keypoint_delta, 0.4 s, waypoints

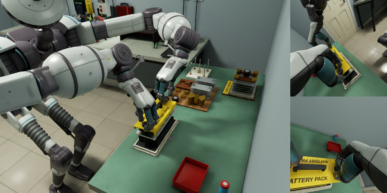R -26 532 651, 1 100 2, 57 1 -82, 31, tips 22 32 153, 34 84 155, 9 84 154. L 67 531 821, 2 100 -1, 64 0 77, 31, tips 21 -32 153, 34 -84 155, 8 -84 154. Base. Camera 674, -3 54 84, 100 5 0

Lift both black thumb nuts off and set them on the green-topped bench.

R503503503539500507457498482t500500500i500500500m500500500 L501504498520500464474500536t500500500i500499500m501500500 B500500500
